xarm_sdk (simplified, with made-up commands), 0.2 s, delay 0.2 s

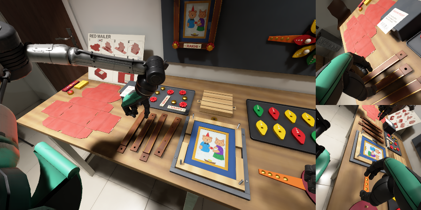R 386 -212 120, 0 0 -100, 17 99 0, 35, tips 15 22 124, 24 72 125, 7 72 125, -10 40 66, -21 39 60. L 412 310 104, -4 -10 -99, 12 -99 9, 34, tips 15 -22 124, 24 -71 125, 6 -71 125, -10 -40 66, -21 -39 59. Base. Head 30 35. Camera 140 44 482, 62 41 -67, 49 -87 -7
right.set_servo_cartesian([385.7, -212.5, 120.3, 179.8, -0.1, 170.1])
right.set_gripper_position(314)
right.move_thumb(15.1, 21.6, 124.0)
right.move_index(23.9, 72.4, 125.3)
right.move_middle(6.5, 71.7, 125.3)
right.move_ring(-9.7, 39.8, 65.8)
right.move_little(-20.7, 39.2, 59.5)
left.set_servo_cartesian([412.0, 310.5, 103.9, 174.8, 2.9, 6.7])
left.set_gripper_position(302)
left.move_thumb(15.2, -21.9, 124.2)
left.move_index(23.9, -70.8, 124.9)
left.move_middle(6.4, -71.1, 125.1)
left.move_ring(-9.9, -40.1, 65.8)
left.move_little(-21.1, -38.7, 59.4)
base.move(0.0, 0.0, 0.0)
head.move(29.9, 34.9)

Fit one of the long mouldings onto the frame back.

right.set_servo_cartesian([385.9, -212.4, 120.1, 179.9, -0.1, 170.1])
right.move_thumb(15.2, 21.1, 124.5)
right.move_index(23.8, 72.1, 125.0)
right.move_middle(6.4, 71.1, 124.9)
right.move_ring(-9.8, 39.8, 66.3)
right.move_little(-21.2, 38.7, 59.9)
left.set_servo_cartesian([402.4, 352.9, 62.2, 180.4, 0.3, 7.5])
left.move_thumb(15.4, -21.8, 124.2)
left.move_index(23.9, -70.1, 124.9)
left.move_middle(6.4, -70.8, 125.2)
left.move_ring(-10.0, -40.2, 65.2)
left.move_little(-20.9, -38.8, 59.4)
base.move(0.0, 0.1, 0.0)
head.move(29.9, 34.8)
